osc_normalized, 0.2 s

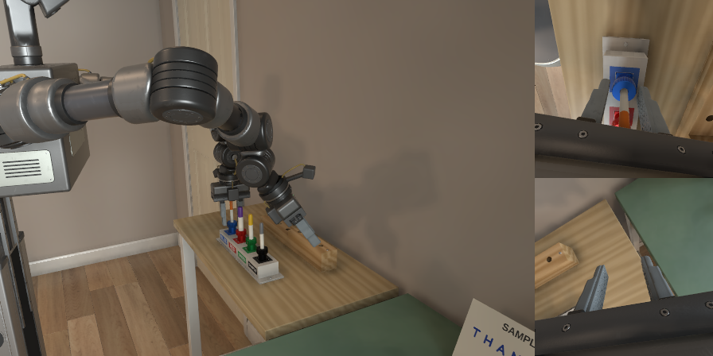R 642 -318 175, 57 -6 -82, -11 -99 0, 45. L 526 70 78, 0 0 -100, 100 5 0, 37. Base. Camera 326 -1184 582, 23 93 -28, 97 -25 -2

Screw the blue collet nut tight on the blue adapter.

[0.000, 0.000, 0.000, 0.000, 0.000, 0.000, 0.19, 0.004, -0.002, -0.002, 0.000, -0.001, 0.656, 0.33, 0.000, 0.000, 0.000]
